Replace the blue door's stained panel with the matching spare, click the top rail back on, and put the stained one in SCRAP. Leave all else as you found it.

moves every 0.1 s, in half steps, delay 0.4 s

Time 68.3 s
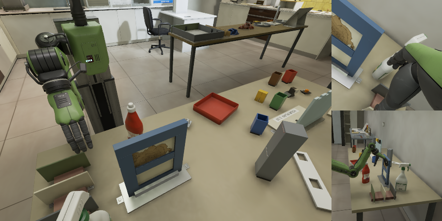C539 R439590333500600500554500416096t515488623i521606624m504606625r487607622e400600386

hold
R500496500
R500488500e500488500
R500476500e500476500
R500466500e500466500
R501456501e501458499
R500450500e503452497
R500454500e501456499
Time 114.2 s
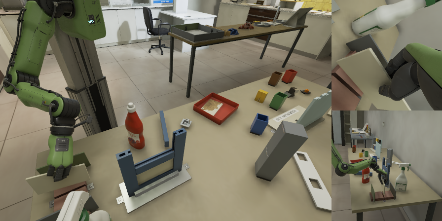C539 R415621317455586477547501412003t516536625i524555626m506553625r490540560e360578387

R502400492496508506500
R502400490496506506500
R500400490496506504500
R498404492496506502500
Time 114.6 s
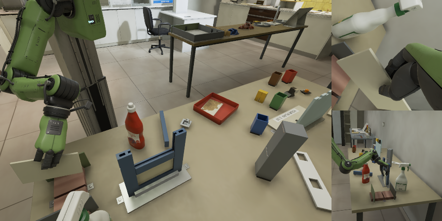C539 R416600315450583476541499409003t515536625i524555626m506553625r490542558e363574381

R498418494498506502500
R498436494
R498464498
R498488500
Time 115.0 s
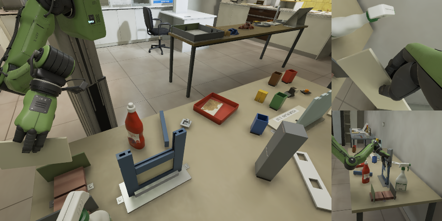C539 R416578313446581476536497407003t515536625i524555626m506553625r490542557e369567374

hold
hold
B500500501
Rt499507498 B500500508
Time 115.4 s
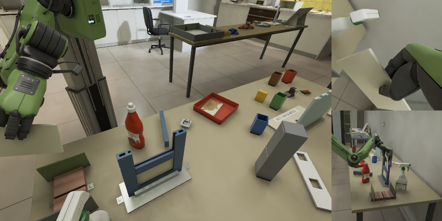C539 R416567313445580477535497406003t515536625i524555626m506553625r490542557e374562370

B500500522
B500500539
B500500553
R506498503 B500500563
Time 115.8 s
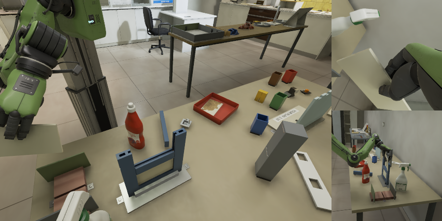C539 R416567313445580477535497406003t515536625i524555626m506553625r490542557e374562370

B500500568
B500500570
R500500502 B500500568
B500500562
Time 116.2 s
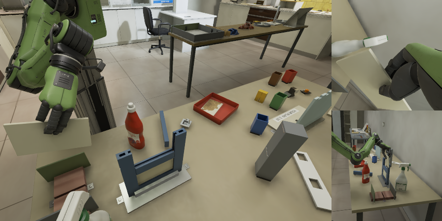C539 R438567318448580470546497411003t515536625i523555626m506553625r490542557e386562370

B500500552
B500500539
R498498499 B501500525
hold
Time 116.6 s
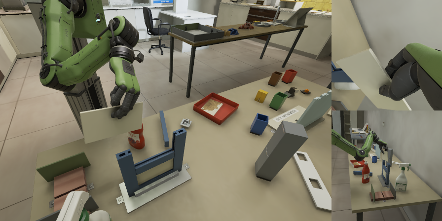C539 R472567333456580460564497423003t515536625i523555626m506553625r490542557e410562373

R496500498
hold
hold
hold
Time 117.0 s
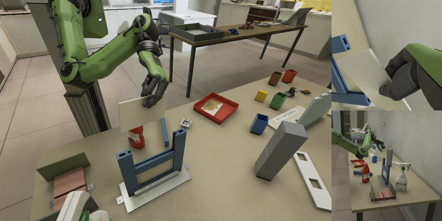C539 R488567343460580456572497430003t515536625i523555626m506553625r490542557e425562377

hold
R515502476508510497500
R527506449514518494500
R534512439518522491500
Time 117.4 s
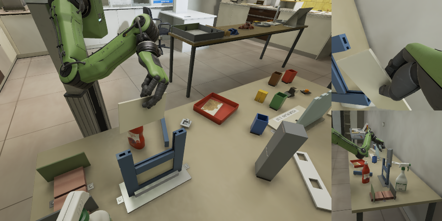C539 R487567342460580456571497430003t515536625i523555626m506553625r490542557e425562377

R530518443520522492500
R520524463514516494500
R508526484508508497500
R502516496503504499500
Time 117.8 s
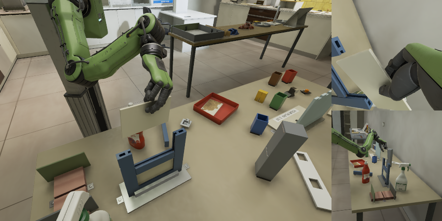C539 R491568336459584465565500424003t515536625i523555626m506553625r490542557e429561377

hold
hold
hold
Rt498506498m500495498
